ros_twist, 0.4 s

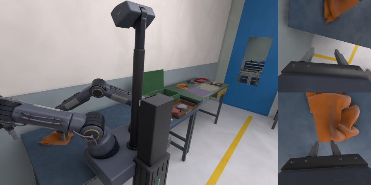R 443 219 846, 0 0 -100, 67 -74 0, 40. L 533 481 942, 2 -14 -99, -99 -17 0, 70. Base. Camera -515 498 1523, 65 -68 -33, -71 -70 6

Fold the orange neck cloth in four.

right_twist: {linear: {x: 0.029, y: 0.012, z: -0.060}, angular: {x: -0.01, y: 0.00, z: 0.07}}
right_gripper: {position: 0.037}
left_twist: {linear: {x: 0.000, y: 0.000, z: 0.000}, angular: {x: 0.00, y: 0.00, z: 0.00}}
left_gripper: {position: 0.070}
cmd_vel: {linear: {x: 0.000, y: 0.000}, angular: {z: 0.000}}
